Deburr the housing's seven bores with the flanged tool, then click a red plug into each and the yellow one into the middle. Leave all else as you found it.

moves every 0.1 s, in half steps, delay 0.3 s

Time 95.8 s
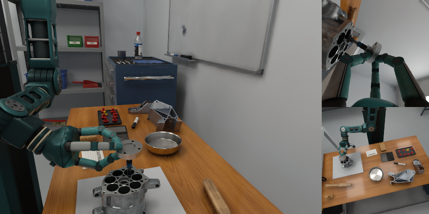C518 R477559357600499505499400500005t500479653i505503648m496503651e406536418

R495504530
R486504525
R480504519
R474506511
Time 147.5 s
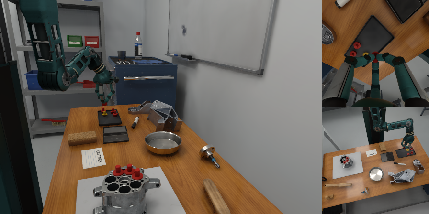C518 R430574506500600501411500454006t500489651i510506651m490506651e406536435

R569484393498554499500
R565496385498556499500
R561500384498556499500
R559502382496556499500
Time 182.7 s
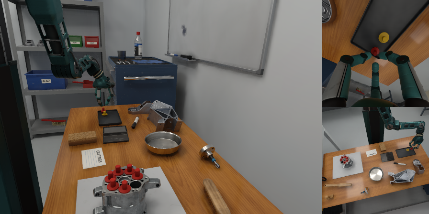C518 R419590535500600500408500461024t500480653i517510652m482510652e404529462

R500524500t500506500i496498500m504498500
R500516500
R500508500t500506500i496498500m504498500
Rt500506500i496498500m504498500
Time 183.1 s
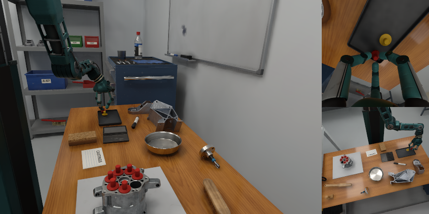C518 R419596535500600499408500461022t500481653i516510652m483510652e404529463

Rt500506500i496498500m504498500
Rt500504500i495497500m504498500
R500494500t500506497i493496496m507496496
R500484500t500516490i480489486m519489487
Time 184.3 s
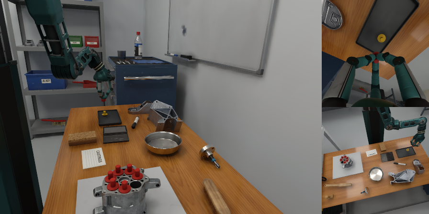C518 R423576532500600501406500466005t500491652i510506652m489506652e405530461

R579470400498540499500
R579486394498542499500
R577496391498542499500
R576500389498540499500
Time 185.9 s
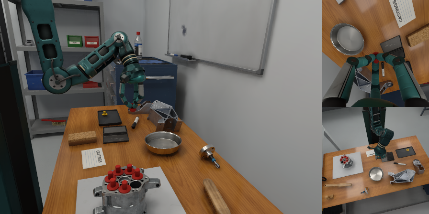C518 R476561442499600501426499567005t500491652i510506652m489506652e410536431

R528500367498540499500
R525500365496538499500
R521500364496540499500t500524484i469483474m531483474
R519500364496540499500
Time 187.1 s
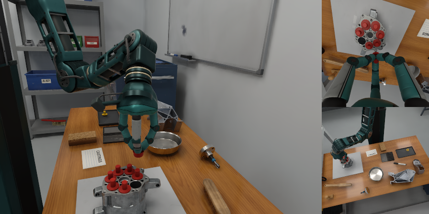C518 R488562361500600501501499600005t500491652i510506652m489506652e434529411

R498510491498504499500i469484475m532483474
R501504498i469484475m532483474
Ri469484475m532483474
Ri469484475m532483474
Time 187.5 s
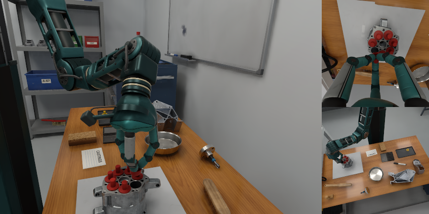C518 R487566351500600500512500599005t500491652i510506652m489506652e438526405

Ri469484475m532483474
R501504498i469484475m532483474
R501508498i469484475m532483474
R499510496i469484475m532483474
R499512496i469484475m532483474
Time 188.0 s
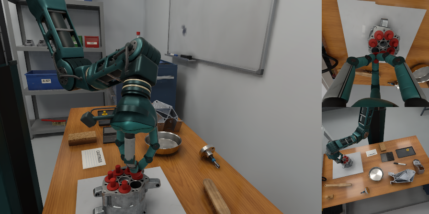C518 R487566350500600500512500599005t500491652i510506652m489506652e438526405

R501512498i469484475m532483474
R500512500i469484475m532483474
R500512500i469484475m532483474
R500512500i469484474m532483473
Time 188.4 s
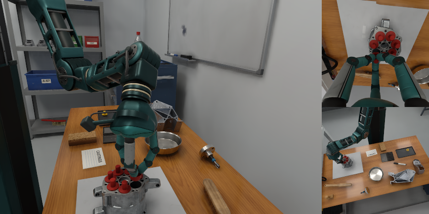C518 R487569350500600500512500599005t500491652i510506652m489506652e437526405

R499512502i469485474m532483473
R499512502i469485474m532483473
R500512500500498500500i469485475m532483474
R500510500i469485475m532483474
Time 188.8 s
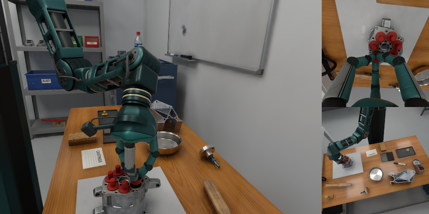C518 R487571350500600500512500599005t500491652i510506651m489506652e437526405

R500512500i469485475m532483473
R500512500i469485475m532483473
R500512500i469485475m532483473
R500510500i469485475m532483473
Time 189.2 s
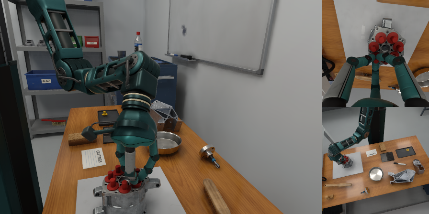C518 R487574350500600500512500599005t500491652i510506651m489506652e437527405

R500510500i469485475m532483473
R500510500i468485475m532483474
Ri468485475m532483474
Ri468485475m532483474
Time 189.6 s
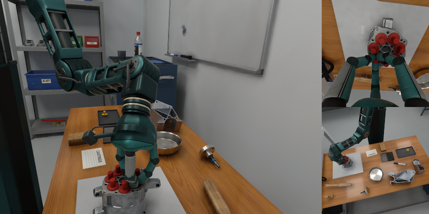C518 R487576350500600500512500599005t500492652i510506651m489506652e436527406

Ri468485475m532483474
Ri468485475m532483474
R500506500i468485475m532483474
R500500500i468485475m532483474
R500498500t500512493i482492489m518491489
Rt500501500i499500500m501500500
Rt500499500i501500500m499500500
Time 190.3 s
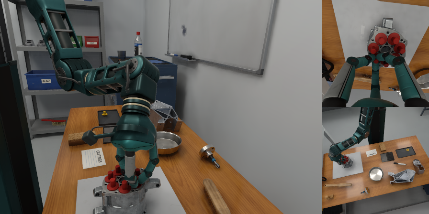C518 R487576350500600499512501599005t500492652i510506651m489506652e436527406

Rt500499500i501501500m499501500
Rt500499499i501501499m499501499
R501500498t500498499i502501499m499501499
hold
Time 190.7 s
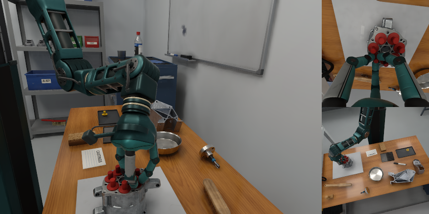C518 R487575350500600500512500599010t500489653i512507652m487507653e436527406

hold
hold
Rt500498501i499500501m501499501
R500496500t500497501i500500501m501500501
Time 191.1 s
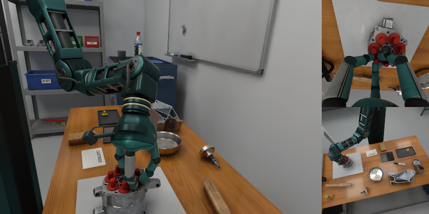C518 R487575350500600500512500599014t500487652i514508651m486508652e436527406

R500490500
R500480506
R500466515500496500500
R500462535501488502500t500496500i504502500m497502500
R502464563501480502500m496502500
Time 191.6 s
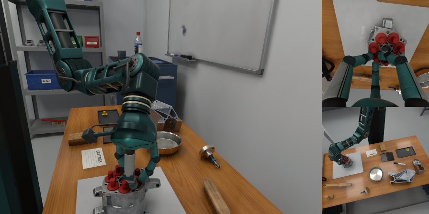C518 R487574350500600500512500599015t500485652i514508652m486508653e436527405

R503476590503472503500t500496500
R500490615505464506500
R496498628505458506500
R493500631505458506500
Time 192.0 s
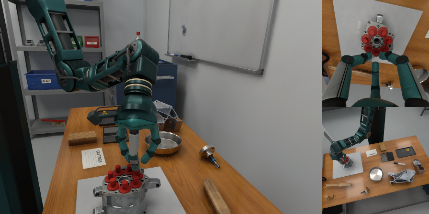C518 R488567359499600500501500600021t500481653i517510652m484509653e435528409

R489500632505458506500
R485500631505458506500
R480502632505460506500
R479502631507460504500
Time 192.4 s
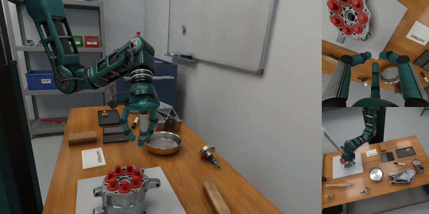C518 R487566386495600501472497596024t500480653i518510652m482510653e428533420

R475500630507460504500
R469500628507460506500
R465500629505460506500
R461500628505460506500
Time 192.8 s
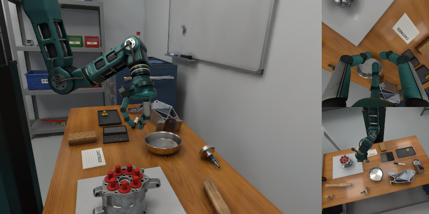C518 R482566413491600502446494584024t500480653i518510652m482510653e419535428

R459500628507460506500
R455502625507460506500
R452502623507460506500
R448500622507460506500
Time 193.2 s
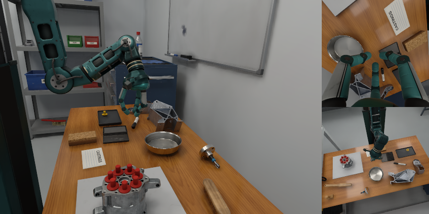C518 R474565440487599500424490564024t500480653i518510652m482510653e413536431

R444500621507460506500
R440500620507460506500
R436500619507460506500
R432500618507460506500
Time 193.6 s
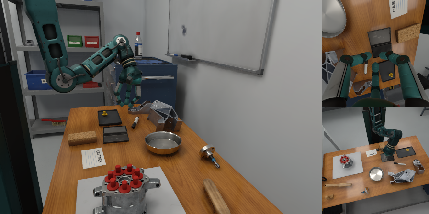C518 R464566465483599499409485539024t500480653i518510652m482510653e412536434

R429500615505458506500
R427502614505458506500
R426508610507458506500
R424520605506458508500
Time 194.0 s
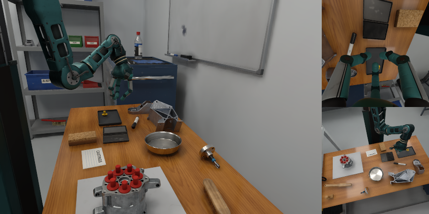C518 R450566489481598496402481511024t500480653i518510652m482510653e413535441

R427538593505460506500
R435558581505466506500
R448574564505472506500
R464580544505482504500
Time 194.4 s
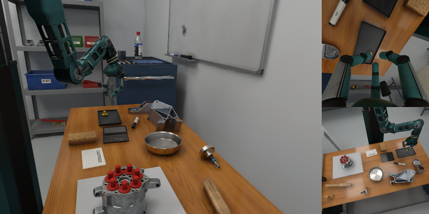C518 R434568511479597492405477480024t500480653i518510652m482510653e412533452

R482570526504490501500
R493550510
R499530504
hold
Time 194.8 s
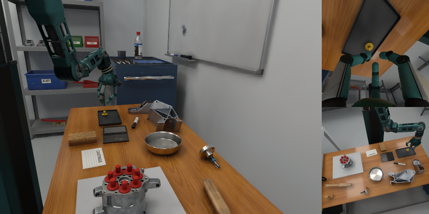C518 R424583522478597489410475463024t500480653i518510652m482510653e410531457

hold
hold
R504514501502500501500
R506530502
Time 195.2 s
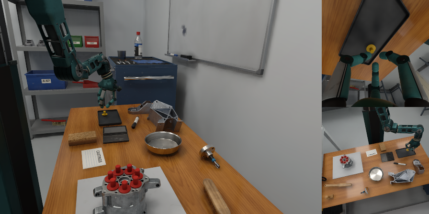C518 R424589523478597490411476462024t500480653i518510652m482510653e409531457

R506536502
R502532501t500503500i498499500m503498500
R500524500t500505500i496498500m505497500
R500516500t500505500
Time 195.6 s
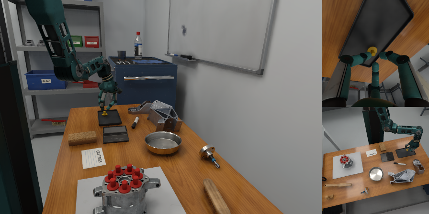C518 R424593523477597490411475462024t500480653i518510652m482510653e410531457

Rt500505500i496498500m505497500
R500502500t500505500i496498500m505497500
Rt500505500i496498500m505497500
Rt500501500i498499500m501499500
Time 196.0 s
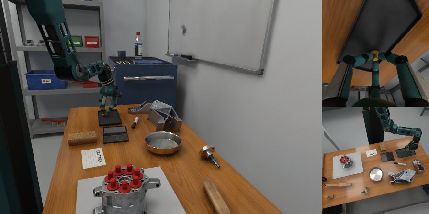C518 R424597523477597490411476462015t500484653i514508652m487508653e410531457

R501494498t500510495i487493493m513492492
R501486498t500519488i476486482m525486481
R500462500t500527482i468481473m533481471
R502436499500502500500m531482473
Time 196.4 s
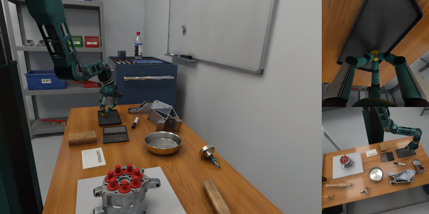C518 R425597523478597491411476462011t500487653i513507653m489506654e410531458

R512412493500506500500t500525484
R528400483500512500500
R550400473500520500500
R570412460498528499500
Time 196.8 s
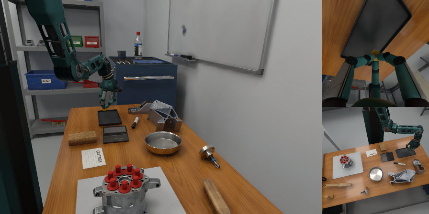C518 R425587523478597491410476463006t500489652i511506652m491505652e410531457

R587432446498534499500
R594450434496538499500
R597470424496542499500
R597484416498544499500
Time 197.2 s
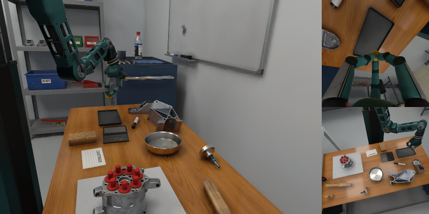C518 R436568517477597495405477478006t500489652i511506652m491505652e413531457

R595496409498542499500
R591500403496542499500
R584502397496542499500
R579500394497542497500
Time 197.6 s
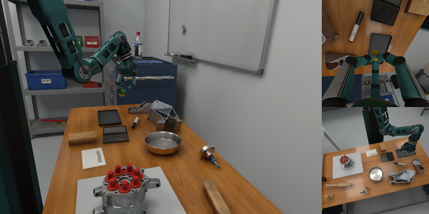C518 R456562501476597502403476507006t500489652i511506652m491505652e419531453

R572500390497542497500
R566500386497542497500
R561502384499542498500
R555502381499540498500
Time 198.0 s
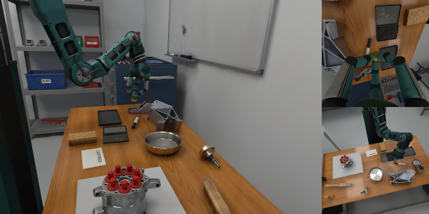C518 R473562479478597507410477536006t500489652i511506652m491505652e424532445

R548502377496540499500
R541502374496540499500m530483475
R534500375496540499500
R529500373497540497500
